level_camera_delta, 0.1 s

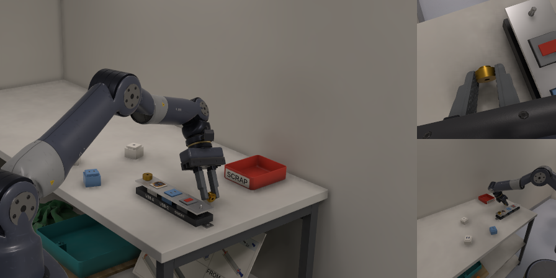R 24 740 1637, 22 81 -54, -81 -16 -57, 24. Base. Camera 772, 1 34 94, 100 -3 0

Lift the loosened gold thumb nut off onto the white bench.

R500500496516502532477 B500500500
